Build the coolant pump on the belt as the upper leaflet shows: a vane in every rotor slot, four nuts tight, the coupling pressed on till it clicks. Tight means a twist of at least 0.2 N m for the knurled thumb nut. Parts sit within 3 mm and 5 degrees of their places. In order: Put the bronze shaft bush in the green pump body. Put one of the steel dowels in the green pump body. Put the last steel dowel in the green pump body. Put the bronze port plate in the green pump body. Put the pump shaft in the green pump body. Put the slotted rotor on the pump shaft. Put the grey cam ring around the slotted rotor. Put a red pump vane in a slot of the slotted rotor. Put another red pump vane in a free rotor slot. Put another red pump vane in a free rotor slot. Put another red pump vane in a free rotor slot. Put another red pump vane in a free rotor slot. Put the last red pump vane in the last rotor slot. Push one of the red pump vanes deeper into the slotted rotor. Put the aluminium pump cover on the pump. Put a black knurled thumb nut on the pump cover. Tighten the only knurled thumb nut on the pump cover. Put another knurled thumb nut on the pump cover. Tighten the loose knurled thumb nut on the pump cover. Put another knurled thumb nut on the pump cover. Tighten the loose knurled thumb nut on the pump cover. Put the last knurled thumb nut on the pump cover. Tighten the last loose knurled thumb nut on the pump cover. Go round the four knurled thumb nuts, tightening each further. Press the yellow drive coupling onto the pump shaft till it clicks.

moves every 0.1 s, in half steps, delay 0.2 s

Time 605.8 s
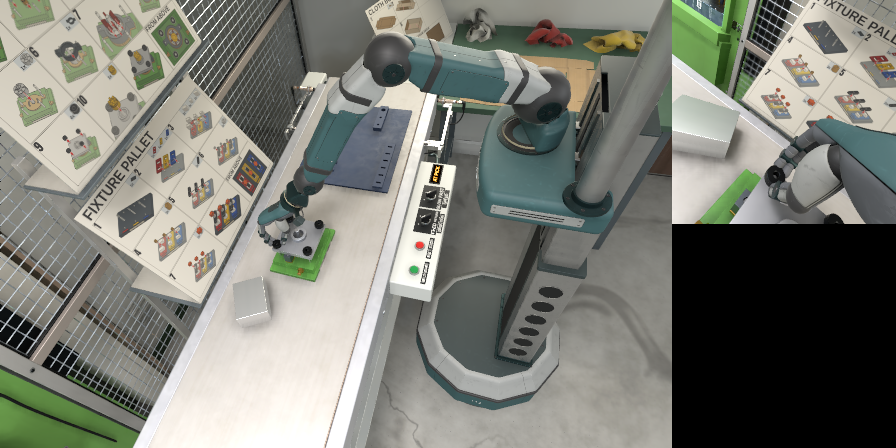C552 R425746424496598478402500520015t511531623i521563626m507560624e507623437

Rt501496500i499504500m501504500
Rt503492500i500508499m500508500
Rt504492500i502507499m500509500
Rt503496501i501503500m500508501
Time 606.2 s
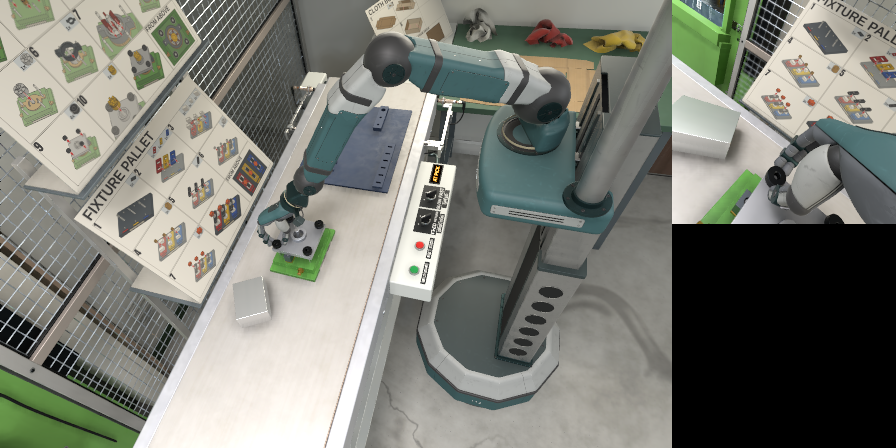C552 R425746423496597478402500520023t511528623i520567626m507564624e507623437

R500500500i502499500m500502500
Ri502498500
Rt501501500m500498500
R500500498515482499500
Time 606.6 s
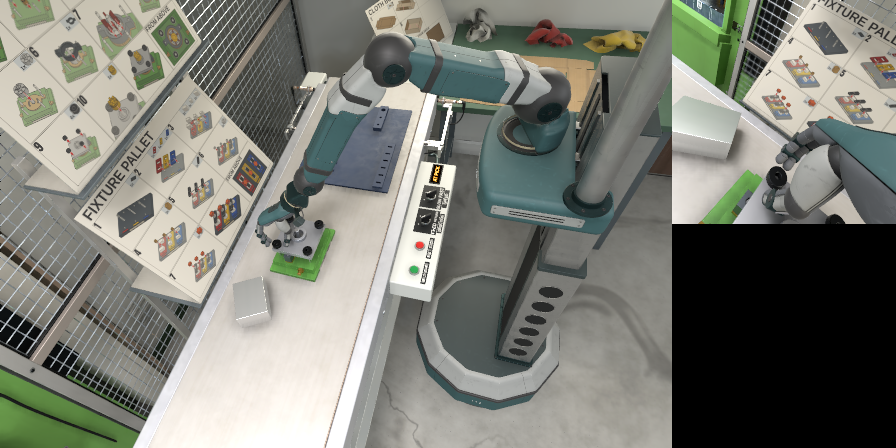C552 R425746423496597478402500520035t514522624i522571625m507572625e507623437

R499498494533456498500
R500498492545438500500
R500500490549434503500
R502500490547434509500
